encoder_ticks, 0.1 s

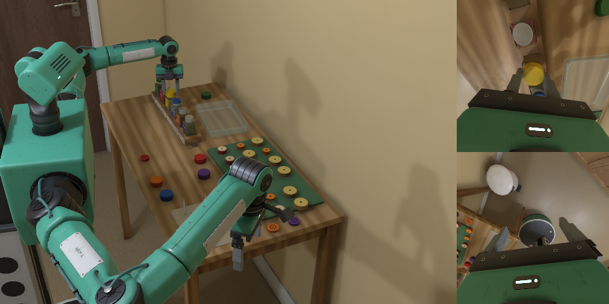R joints 115 69 -95 108 -75 105 -106, 501 -402 285, 0 0 -100, -56 -83 0, 110. L joints 50 89 -50 75 89 -90 65, 453 759 113, 0 1 -100, 98 -19 0, 44. Torso joints 566. Base. Camera 263 -1279 1154, 18 81 -55, 98 -21 1
3361,2837,968,3277,1192,3242,843,110,2619,3060,1480,2907,3059,1028,2791,44,566,0,0,2048

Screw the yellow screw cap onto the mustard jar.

3361,2836,968,3277,1193,3243,844,110,2610,3057,1486,2901,3059,1023,2457,31,566,0,0,2048
